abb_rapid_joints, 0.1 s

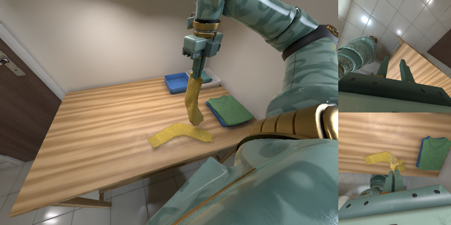R joints 129 77 -90 121 -125 141 -1, 378 -361 296, -1 0 -100, -11 -99 0, 4. L joints 117 71 -100 117 133 -112 -8, 439 343 192, 1 -1 -100, 100 1 1, 30. Torso joints 257. Base. Head -40 49. Camera 160 -50 509, 51 -42 -75, -64 -77 0
T_ROB_R: MoveAbsJ [128.6,77.2,-90.2,121.0,-124.8,141.1,-1.2], vmax, fine, tool0;
T_ROB_R: g_MoveTo 4.0;
T_ROB_L: MoveAbsJ [116.7,71.3,-99.6,116.9,133.0,-111.8,-8.0], vmax, fine, tool0;
T_ROB_L: g_MoveTo 29.9;
Set_torso [257.1];
Set_base [0.0,0.0,0.0];
Set_head [-40.0,48.7];

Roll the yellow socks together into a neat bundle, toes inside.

T_ROB_R: MoveAbsJ [118.1,76.8,-88.3,127.2,-120.9,127.6,13.4], vmax, fine, tool0;
T_ROB_R: g_MoveTo 6.5;
Set_base [0.0,-0.1,0.0];
